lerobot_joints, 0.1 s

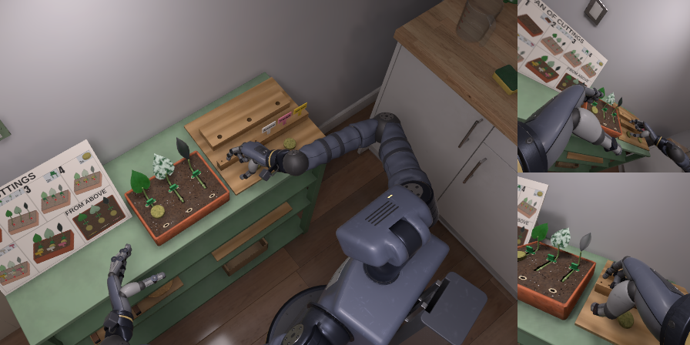R joints 59 49 -71 122 17 -66 96, 571 -116 99, 37 37 -85, 93 -22 31, 36, tips 15 11 124, 15 82 126, 6 43 74, -10 40 66, -21 39 59. L joints 27 26 29 102 87 -93 45, 516 303 254, 1 -98 -19, -100 -2 6, 96, tips 15 12 123, 21 -106 124, 4 -106 125, -13 -107 122, -28 -104 102. Torso joints 615. Base. Camera 56 451 1480, 29 -38 -88, -78 -63 2
{"right_j1.pos": 59.0, "right_j2.pos": 48.7, "right_j3.pos": -71.1, "right_j4.pos": 121.9, "right_j5.pos": 16.8, "right_j6.pos": -66.0, "right_j7.pos": 96.3, "right_grip.pos": 38, "right_thumb_x.pos": 15.1, "right_thumb_y.pos": 11.3, "right_thumb_z.pos": 124.4, "right_index_x.pos": 15.1, "right_index_y.pos": 82.1, "right_index_z.pos": 125.6, "right_middle_x.pos": 6.1, "right_middle_y.pos": 43.5, "right_middle_z.pos": 74.2, "right_ring_x.pos": -10.1, "right_ring_y.pos": 40.3, "right_ring_z.pos": 66.4, "right_little_x.pos": -21.2, "right_little_y.pos": 38.9, "right_little_z.pos": 59.5, "left_j1.pos": 27.5, "left_j2.pos": 26.0, "left_j3.pos": 29.4, "left_j4.pos": 101.9, "left_j5.pos": 87.2, "left_j6.pos": -92.9, "left_j7.pos": 44.6, "left_grip.pos": 100, "left_thumb_x.pos": 15.0, "left_thumb_y.pos": 12.0, "left_thumb_z.pos": 123.1, "left_index_x.pos": 21.1, "left_index_y.pos": -105.7, "left_index_z.pos": 124.2, "left_middle_x.pos": 4.0, "left_middle_y.pos": -106.2, "left_middle_z.pos": 125.3, "left_ring_x.pos": -12.6, "left_ring_y.pos": -106.9, "left_ring_z.pos": 121.5, "left_little_x.pos": -28.1, "left_little_y.pos": -104.4, "left_little_z.pos": 102.2, "t1.pos": 615.2, "forward.pos": 0.0, "left.pos": 0.0, "turn_left.pos": 0.0}

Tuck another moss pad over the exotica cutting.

{"right_j1.pos": 56.4, "right_j2.pos": 51.3, "right_j3.pos": -69.6, "right_j4.pos": 124.3, "right_j5.pos": 15.8, "right_j6.pos": -69.3, "right_j7.pos": 104.7, "right_grip.pos": 38, "right_thumb_x.pos": 15.1, "right_thumb_y.pos": 11.4, "right_thumb_z.pos": 124.4, "right_index_x.pos": 15.1, "right_index_y.pos": 81.8, "right_index_z.pos": 125.6, "right_middle_x.pos": 6.1, "right_middle_y.pos": 43.5, "right_middle_z.pos": 74.3, "right_ring_x.pos": -10.1, "right_ring_y.pos": 40.4, "right_ring_z.pos": 66.3, "right_little_x.pos": -21.4, "right_little_y.pos": 39.4, "right_little_z.pos": 59.1, "left_j1.pos": 27.4, "left_j2.pos": 26.0, "left_j3.pos": 29.4, "left_j4.pos": 101.9, "left_j5.pos": 87.2, "left_j6.pos": -92.9, "left_j7.pos": 44.5, "left_grip.pos": 100, "left_thumb_x.pos": 15.0, "left_thumb_y.pos": 12.0, "left_thumb_z.pos": 123.1, "left_index_x.pos": 21.1, "left_index_y.pos": -105.6, "left_index_z.pos": 124.2, "left_middle_x.pos": 4.0, "left_middle_y.pos": -106.2, "left_middle_z.pos": 125.3, "left_ring_x.pos": -12.6, "left_ring_y.pos": -106.9, "left_ring_z.pos": 121.5, "left_little_x.pos": -28.1, "left_little_y.pos": -104.4, "left_little_z.pos": 102.2, "t1.pos": 616.1, "forward.pos": 0.0, "left.pos": 0.0, "turn_left.pos": 0.0}
